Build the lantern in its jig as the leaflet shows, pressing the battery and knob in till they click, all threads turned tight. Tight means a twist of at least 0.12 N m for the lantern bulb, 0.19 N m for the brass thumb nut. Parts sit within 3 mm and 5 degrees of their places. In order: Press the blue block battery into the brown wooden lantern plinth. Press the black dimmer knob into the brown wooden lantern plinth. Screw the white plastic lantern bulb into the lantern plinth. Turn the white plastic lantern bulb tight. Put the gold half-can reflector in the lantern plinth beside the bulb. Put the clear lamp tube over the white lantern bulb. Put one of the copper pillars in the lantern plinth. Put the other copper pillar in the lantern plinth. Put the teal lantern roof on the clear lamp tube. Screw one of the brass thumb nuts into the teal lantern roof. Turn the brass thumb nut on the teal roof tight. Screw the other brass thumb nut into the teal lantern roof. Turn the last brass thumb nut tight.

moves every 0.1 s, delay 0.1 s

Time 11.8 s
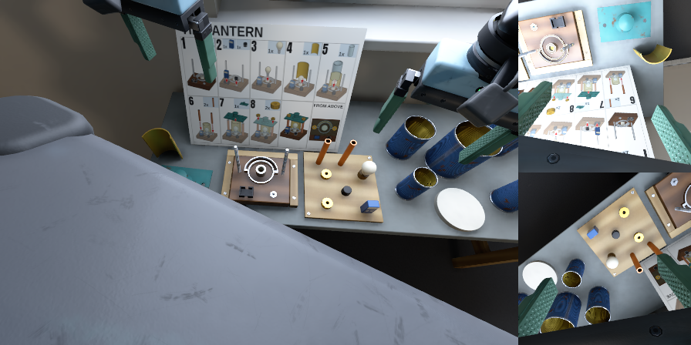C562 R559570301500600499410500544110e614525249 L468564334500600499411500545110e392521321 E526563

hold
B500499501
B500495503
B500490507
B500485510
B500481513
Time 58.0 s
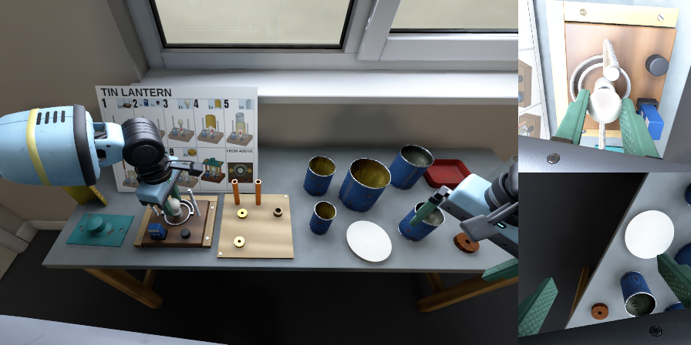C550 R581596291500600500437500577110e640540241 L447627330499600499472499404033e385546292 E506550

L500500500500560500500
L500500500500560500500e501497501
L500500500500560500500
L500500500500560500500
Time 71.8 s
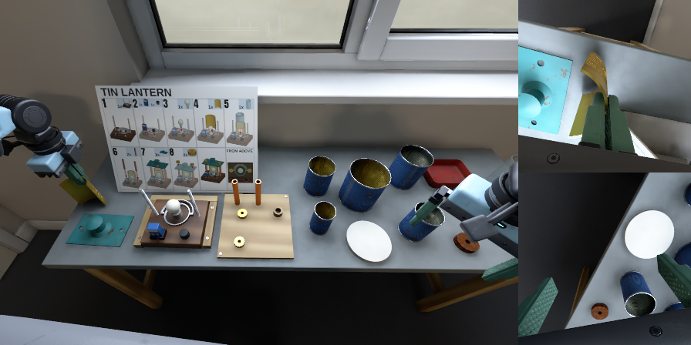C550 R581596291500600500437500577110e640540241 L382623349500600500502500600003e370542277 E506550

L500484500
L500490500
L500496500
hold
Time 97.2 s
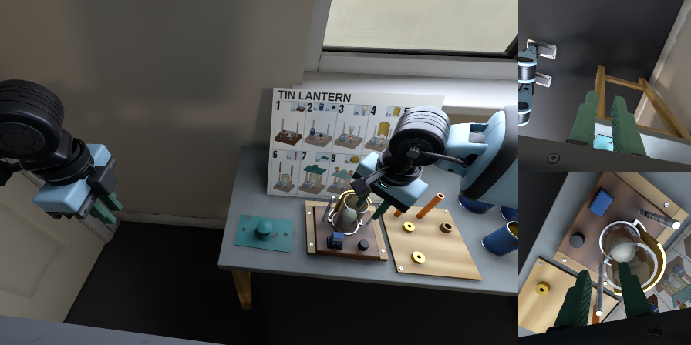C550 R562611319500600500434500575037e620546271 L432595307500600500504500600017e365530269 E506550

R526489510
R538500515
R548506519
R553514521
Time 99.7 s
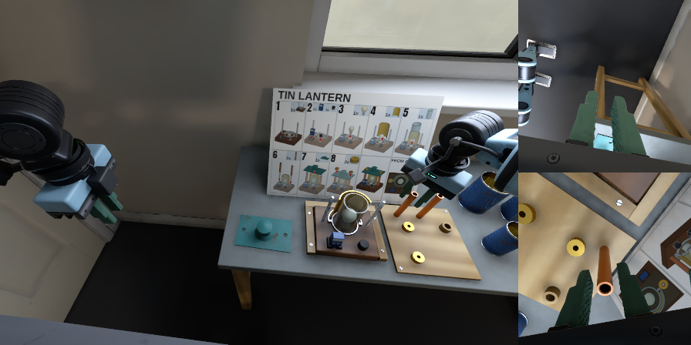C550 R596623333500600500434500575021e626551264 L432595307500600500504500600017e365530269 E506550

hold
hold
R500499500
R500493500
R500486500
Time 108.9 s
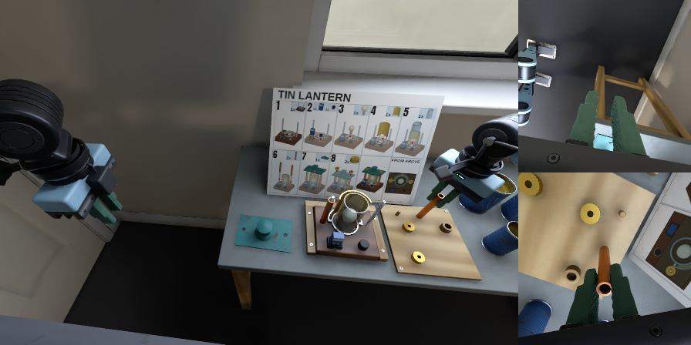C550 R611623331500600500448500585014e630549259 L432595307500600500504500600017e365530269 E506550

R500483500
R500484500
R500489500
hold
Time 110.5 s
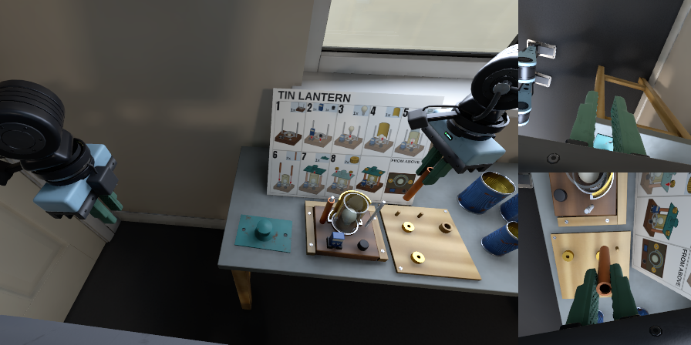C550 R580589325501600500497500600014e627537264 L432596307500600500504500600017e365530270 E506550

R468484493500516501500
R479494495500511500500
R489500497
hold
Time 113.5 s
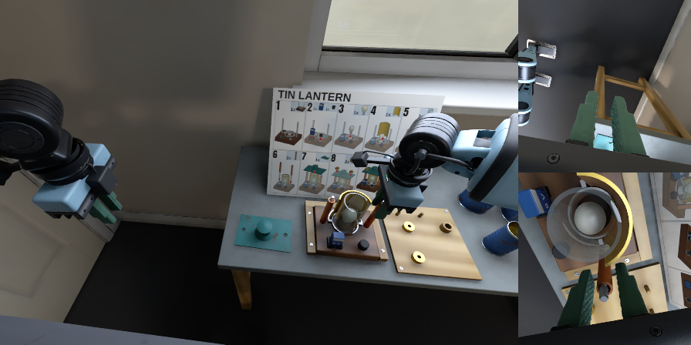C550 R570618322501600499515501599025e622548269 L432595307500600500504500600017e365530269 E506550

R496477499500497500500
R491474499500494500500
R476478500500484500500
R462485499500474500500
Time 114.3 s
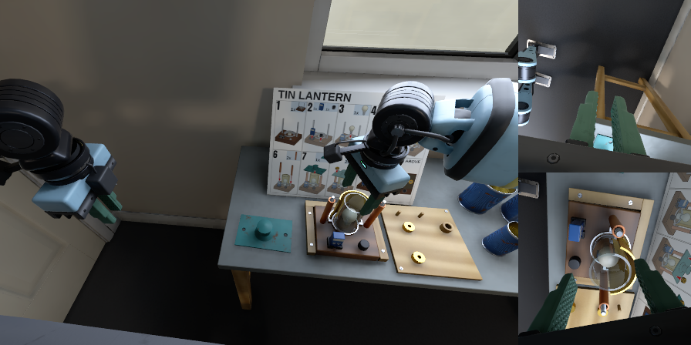C550 R551604321501600501469500595064e614543277 L432595307500600500504500600017e365530269 E506550

R471504499500482500500e480498514
R473508499500483500500
R467517499499477500500
R459525499500470500500
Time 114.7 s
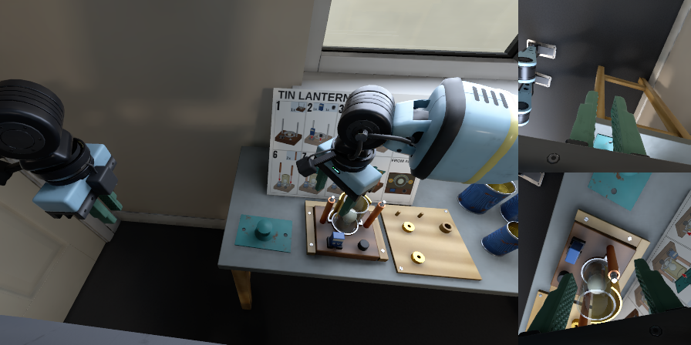C550 R538606321501600500443500582064e605543283 L432595307500600500504500600017e365530269 E506550

R453531499500467500500
R450532499500466500500
R450532498500466501500
R454529498500469501500
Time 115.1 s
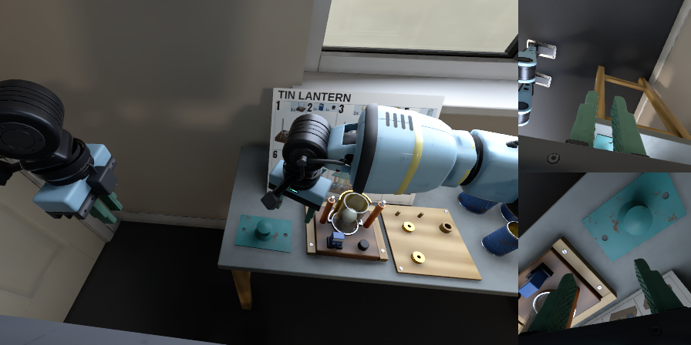C550 R518619321501600500411501545064e589550290 L432595307500600500504500600017e365530269 E506550

R465523499500476500500
R477515500501484500500
R489507500501492501500
hold
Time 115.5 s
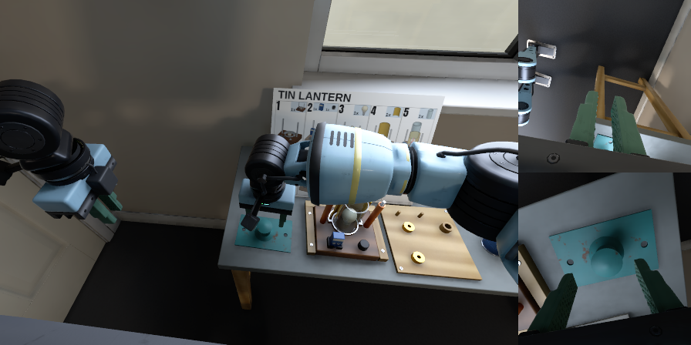C550 R504628320500600500401500514064e574556293 L432595307500600500504500600017e365530269 E506550

R500500500500500500500
R500500500
R500501500
R501507501
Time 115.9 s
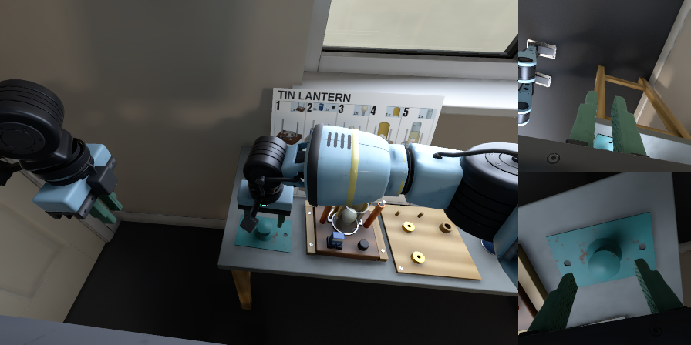C550 R504628320500600500401500514064e574556293 L432595307500600500504500600017e365530269 E506550

R501514502
R501519501
R500521501
R500520500
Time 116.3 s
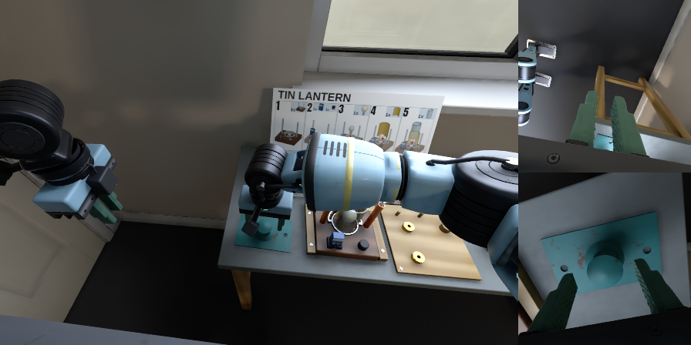C550 R505636321500600500401500514064e573560292 L432595307500600500504500600017e365530269 E506550

R500517500
R500510500
hold
hold
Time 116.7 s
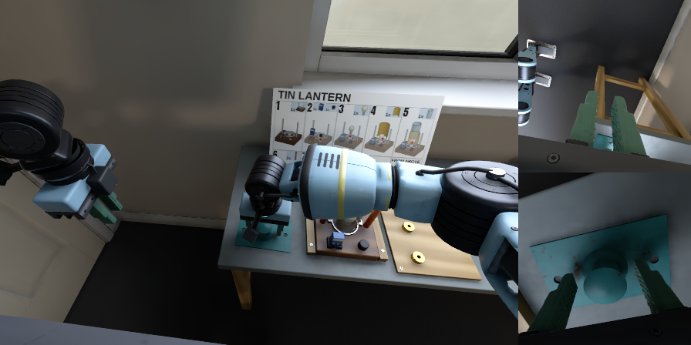C550 R504641321500600500401500514064e572563292 L432595307500600500504500600017e365530269 E506550

R500499500500499500460
R500499500500500500460
R500500500500500500460
R500500500500500500460
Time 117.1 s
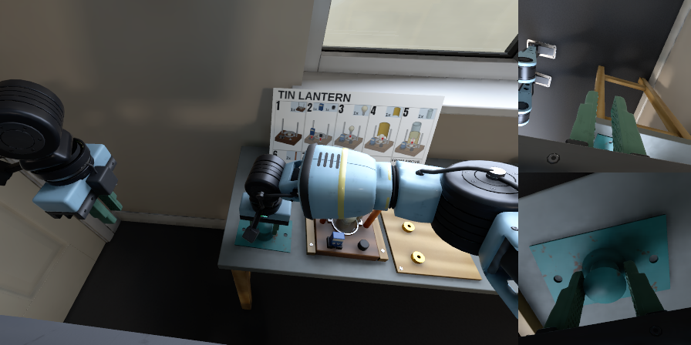C550 R504640321500600500401500514039e572563292 L432595307500600500504500600017e365530269 E506550

R500499500500500500490
R500492500500500500490
R500483501500500500490
R500479500
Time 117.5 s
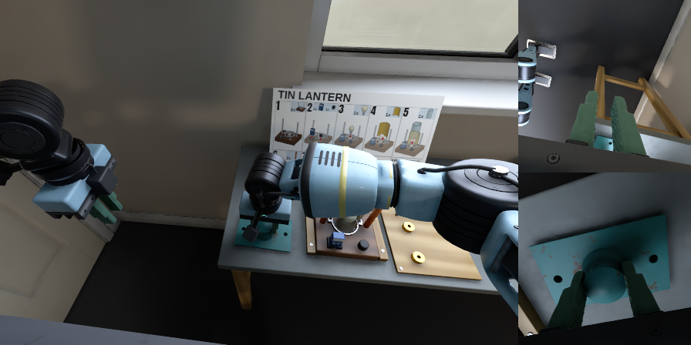C550 R504637321500600500401500514039e572561292 L432595307500600500504500600017e365530269 E506550

R500481499
R500488500
hold
hold
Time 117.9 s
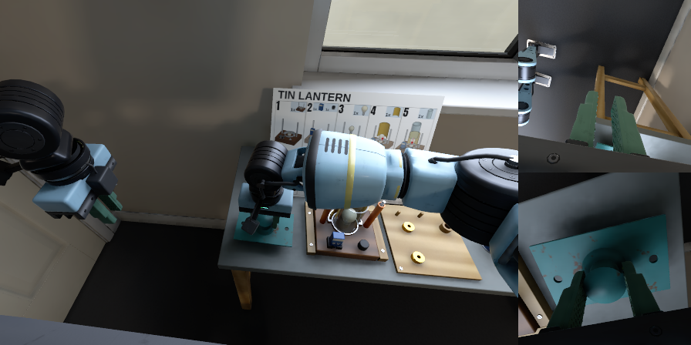C550 R505632321500600500401500514039e573558293 L432595307500600500504500600017e365530269 E506550

R504491498
R509480495
R516464492
R522453489500499500500e528470498
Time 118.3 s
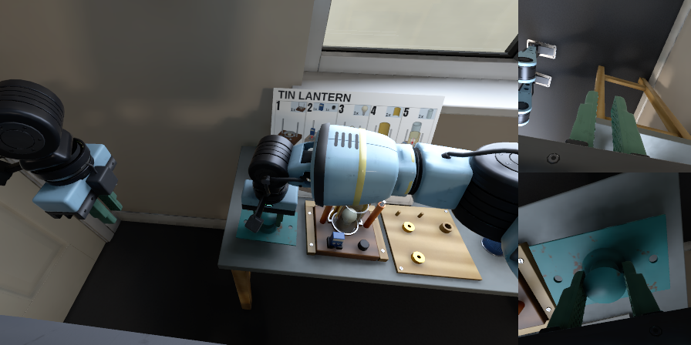C550 R507626319500600500401500514039e576556293 L432595307500600500504500600017e365530269 E506550

R524447488
R524450487
R521462489499499499500
R520475490
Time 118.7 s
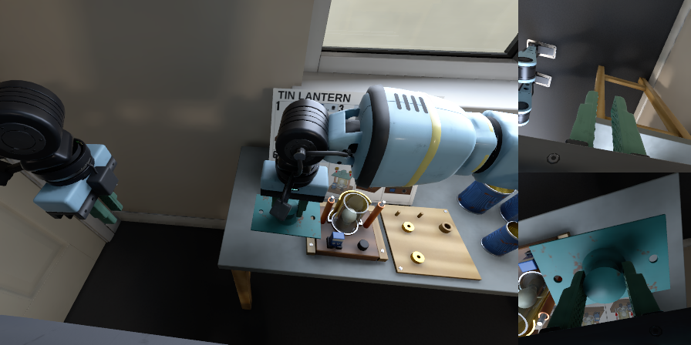C550 R517605315500600501401500513039e588544291 L432596307500600500504500600017e365530270 E506550

R528487486499499500500
R537494482500499500500
R534498483500499500500
R524499488
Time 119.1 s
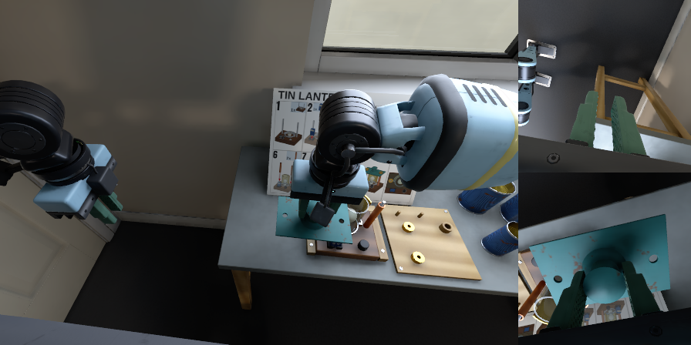C550 R531600307500600501401500511039e604540284 L432595307500600500504500600017e365530270 E506550

R511500494
hold
R500500500
hold
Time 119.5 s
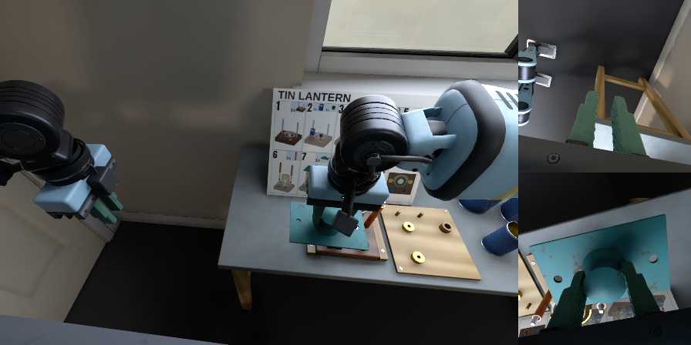C550 R534600306500600500401500511039e607540282 L432595307500600500504500600017e365530269 E506550

R501500501
R507501506
R515502513
R525503521
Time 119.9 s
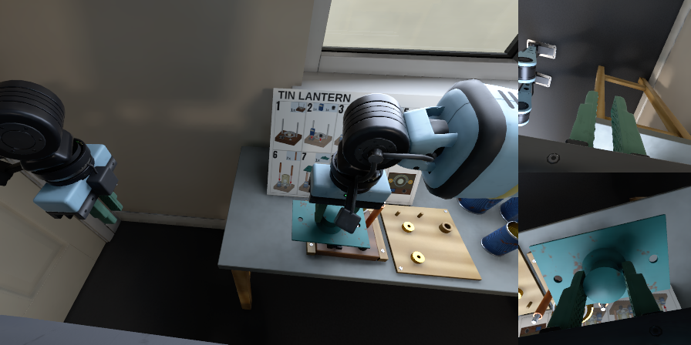C550 R536600308500600500401500511039e607540282 L432595307500600500504500600017e365530269 E506550

R532504526
R535504528e515499489
R534504528e513498490
R527505522
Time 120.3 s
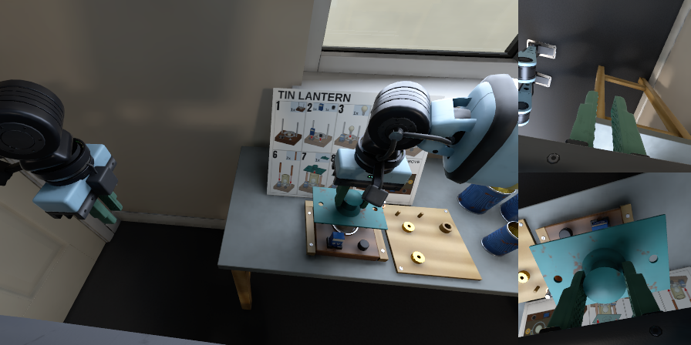C550 R550602318500600500401500511039e613541278 L432595307500600500504500600017e365530269 E506550

R518506515
R509508508
R503508503
R500509500
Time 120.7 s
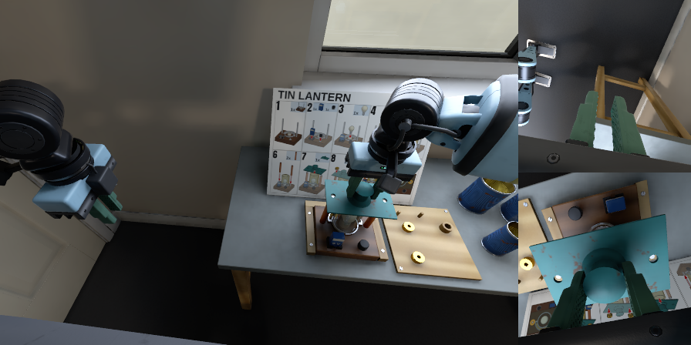C550 R556605324500600500401500511039e615542276 L432595307500600500504500600017e365530269 E506550

R500509499
R500506500
R500502500
hold
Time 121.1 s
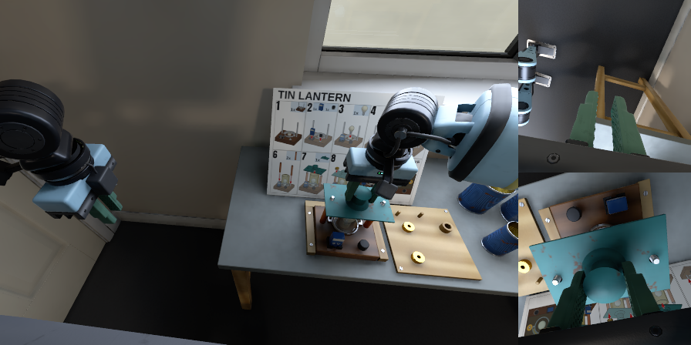C550 R556608324500600500401500511039e615543276 L432595307500600500504500600017e365530269 E506550

hold
R500500500500500500515
hold
hold
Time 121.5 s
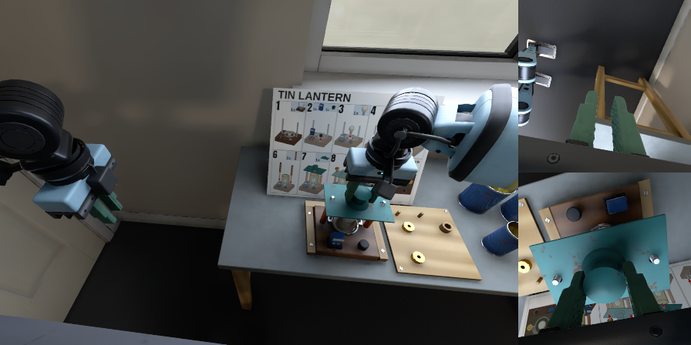C550 R556608324500600500401500511047e615543276 L432595307500600500504500600017e365530269 E506550

hold
R500496500
R500489500
R501480500500500500492
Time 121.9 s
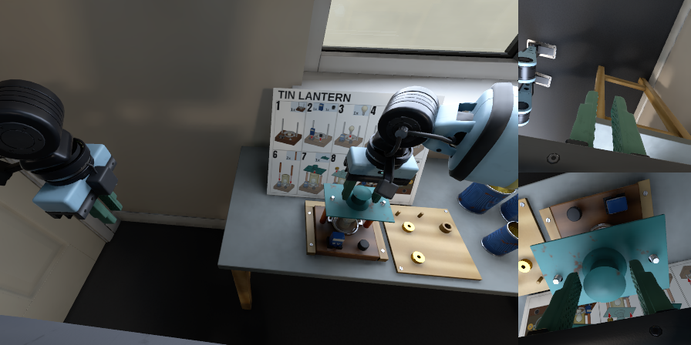C550 R556606324500600500401500511054e615542276 L432595307500600500504500600017e365530269 E506550

R504474500
R512476499
R524484499
R532492499500501500500
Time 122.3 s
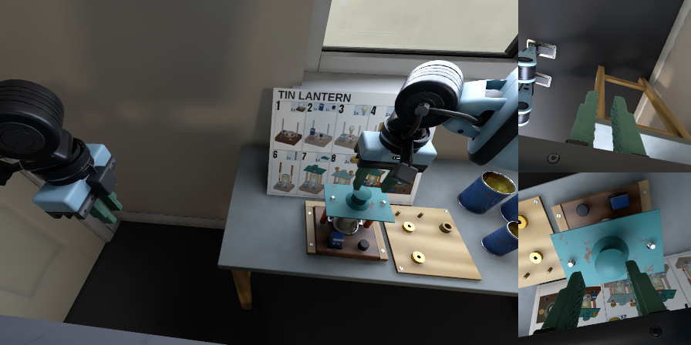C550 R560597324500600500401500511046e617539274 L432595307500600500504500600017e365530269 E506550

R535497499
R532501500500501500500e514498485
R528506500e512499486
R530514500500501500500
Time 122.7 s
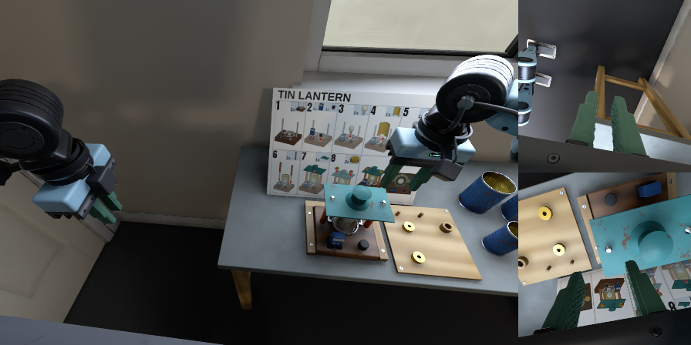C550 R574596323500600500401500512046e624538267 L432595307500600500504500600017e365530269 E506550

R537525500500501500500
R540538499
R536547500500501500500
R529551500
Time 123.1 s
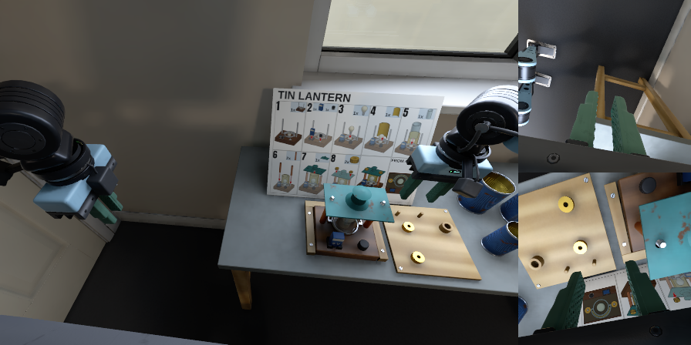C550 R589609323500600500401500513046e629542260 L432595307500600500504500600017e365530269 E506550

R524551500500501499500
R518543500
R512531500e499508500
R507517500
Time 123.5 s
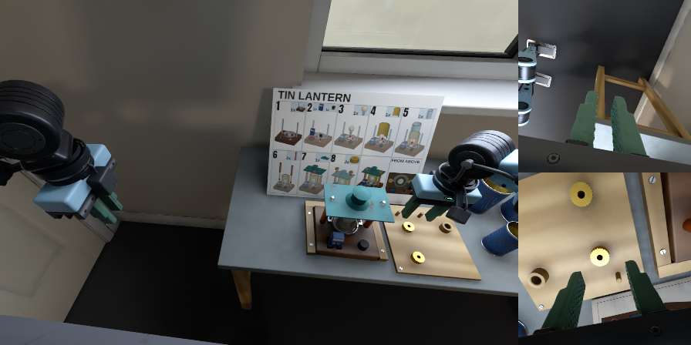C550 R598629323500600499401500514046e630550258 L432595307500600500504500600017e365530269 E506550

R503506500
hold
hold
R500506499
